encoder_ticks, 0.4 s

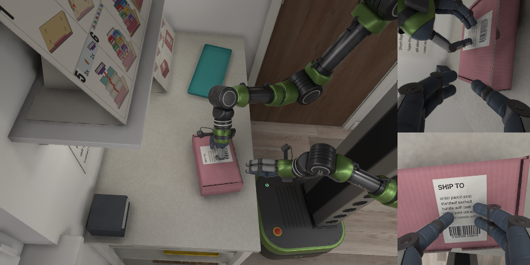R joints -16 15 92 39 -95 108, 540 -20 890, 4 1 -100, 8 -100 0, 28, tips 0 -23 146, 12 22 147, -12 22 147. L joints -22 -26 131 3 -80 13, 437 88 941, 87 -23 -43, -45 -4 -89, 20, tips 0 19 145, 12 -18 147, -12 -18 147. Torso joints 659. Base. Camera 711 508 1823, -10 -55 -83, -99 8 7
1869,2224,3089,2491,973,3275,28,0,-23,146,12,22,147,-12,22,147,1798,1751,3543,2079,1134,2193,20,0,19,145,12,-18,147,-12,-18,147,659,0,0,2048

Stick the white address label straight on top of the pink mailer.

1868,2221,3084,2491,979,3271,27,0,-22,145,12,21,147,-12,22,147,1796,1751,3543,2077,1136,2196,20,0,19,145,12,-17,147,-12,-18,146,659,0,0,2048
